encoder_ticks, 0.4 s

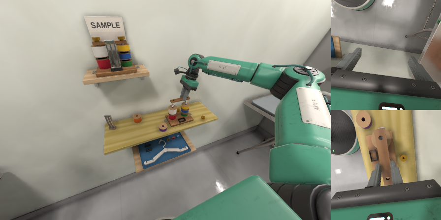R joints 111 56 -107 88 -65 83 -60, 628 -340 154, 0 27 -96, 100 0 0, 22. L joints 1 87 23 130 103 -110 41, 365 437 175, 0 0 -100, 0 100 0, 110. Torso joints 588. Base. Head -21 38. Camera 134 -31 511, 73 -29 -62, -36 -93 0
3307,2681,831,3052,1306,2991,1369,22,2056,3036,2307,3522,3220,797,2517,110,588,0,0,2048,1805,2483

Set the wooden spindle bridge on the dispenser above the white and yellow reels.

3300,2683,831,3062,1302,2983,1369,18,2056,3037,2308,3522,3220,797,2517,110,588,0,0,2048,1806,2483
